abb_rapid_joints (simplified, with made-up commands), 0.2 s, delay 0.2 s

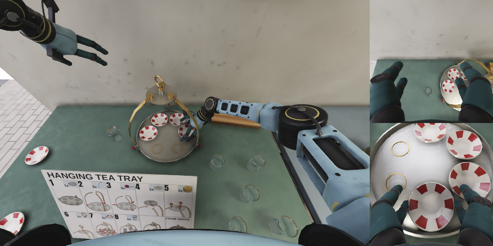R joints 76 17 -110 57 129 -45 17, 547 0 35, -2 57 -82, 100 3 0, 108, tips 19 -62 131, 19 62 131, -19 53 133, -19 -53 133. L joints 139 65 -122 103 -92 66 -52, 580 330 410, 65 0 -76, 0 -100 0, 108, tips 18 62 131, 19 -62 131, -19 -58 131, -19 58 131. Torso joints 683. Base. Head 0 52. Camera 129 1 636, 61 0 -79, 0 -100 0
T_ROB_R: MoveAbsJ [76.0,16.8,-110.0,57.3,129.4,-44.5,17.3], v10, fine, tool0;
T_ROB_R: g_MoveTo 107.8;
T_ROB_R: Set_thumb [18.7,-62.2,130.9];
T_ROB_R: Set_index [18.6,61.8,131.4];
T_ROB_R: Set_middle [-18.6,53.1,133.5];
T_ROB_R: Set_ring [-18.6,-53.1,133.4];
T_ROB_L: MoveAbsJ [138.6,65.2,-121.8,103.3,-92.5,65.6,-52.2], v10, fine, tool0;
T_ROB_L: g_MoveTo 107.8;
T_ROB_L: Set_thumb [18.2,62.2,130.9];
T_ROB_L: Set_index [18.6,-61.8,131.0];
T_ROB_L: Set_middle [-18.6,-58.5,131.0];
T_ROB_L: Set_ring [-18.6,58.4,131.1];
Set_torso [682.7];
Set_base [0.0,0.0,0.0];
Set_head [0.0,52.1];

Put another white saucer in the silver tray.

T_ROB_R: MoveAbsJ [74.9,16.2,-109.4,55.8,129.6,-44.7,16.2], v30, fine, tool0;
T_ROB_R: g_MoveTo 108.0;
T_ROB_R: Set_thumb [18.7,-61.9,130.9];
T_ROB_R: Set_index [18.6,62.0,131.3];
T_ROB_R: Set_middle [-18.6,36.7,135.3];
T_ROB_R: Set_ring [-18.6,-36.9,135.3];
T_ROB_L: g_MoveTo 108.0;
T_ROB_L: Set_index [18.6,-61.9,131.3];
